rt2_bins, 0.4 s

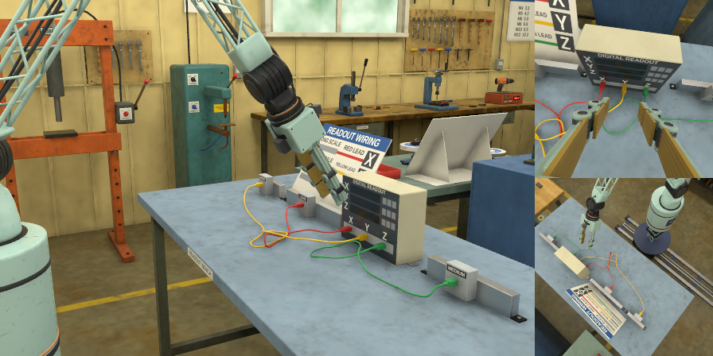R -18 -832 185, 14 -51 -85, -97 -23 -2, 60. Base. Camera -1244 -380 537, 95 -22 -24, -23 -97 -1

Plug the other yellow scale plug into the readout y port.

0 126 141 149 128 132 127 168 128 128 128
